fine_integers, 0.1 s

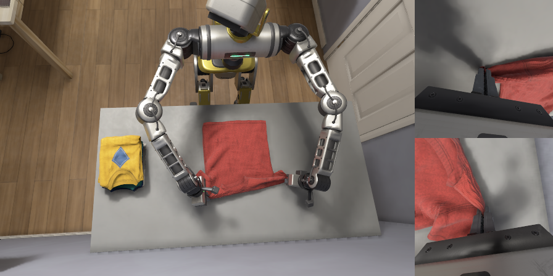R 625 -153 835, 27 37 -89, 96 -3 28, 3. L 581 219 830, -11 -17 -98, -20 -96 19, 3. Base. Camera 639 -195 1902, -26 6 -96, 8 100 4
62469,-15304,83504,-20916,-21375,-7142,281,58057,21852,82953,29412,-3092,-1306,346,0,0,0

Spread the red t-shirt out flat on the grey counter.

62757,-15153,83209,-20931,-21395,-7006,881,58347,21432,82753,29412,-3092,-1306,1844,-4,-1,2
